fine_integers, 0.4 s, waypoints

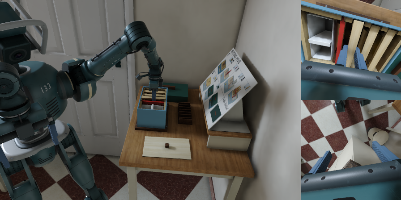R 347 -63 344, 0 0 -100, 0 100 0, 110. L 116 587 128, 0 0 -100, -68 74 0, 19. Base. Camera 844 -97 762, -62 56 -54, 66 75 1
34692,-6342,34350,-19,-31413,-19,11000,11618,58708,12831,11403,-29233,-26,1877,0,0,0

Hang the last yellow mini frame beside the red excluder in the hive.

34681,-6335,34363,-19,-31414,-16,11000,11588,58778,12034,11405,-29240,-14,0,-8,10,1
